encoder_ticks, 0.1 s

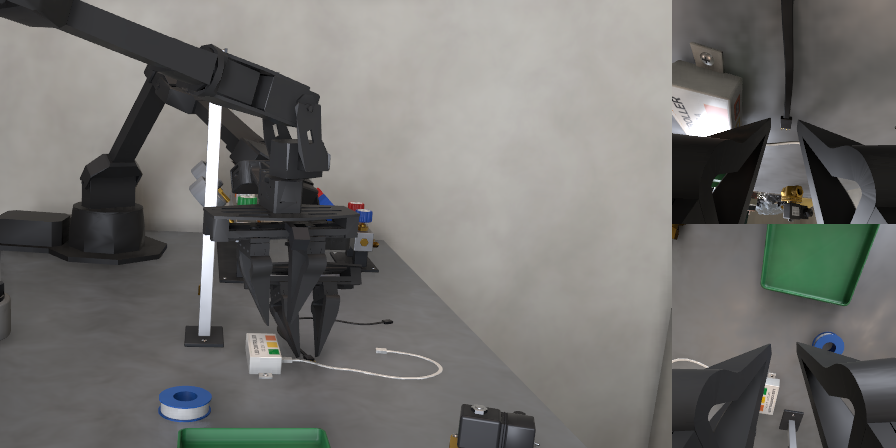R joints 40 14 91 1 74 -72, 385 -199 119, 0 2 -100, -93 -37 -1, 23. L joints 49 41 72 17 42 -30, 425 -17 16, 13 -46 -88, 94 35 -4, 24. Camera 392 -953 361, 6 98 -19, 100 -4 8
2499,2211,3086,2054,2886,1224,23,2610,2518,2867,2243,2521,1705,24

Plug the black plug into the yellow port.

2499,2211,3086,2054,2886,1224,28,2607,2506,2863,2243,2540,1705,24
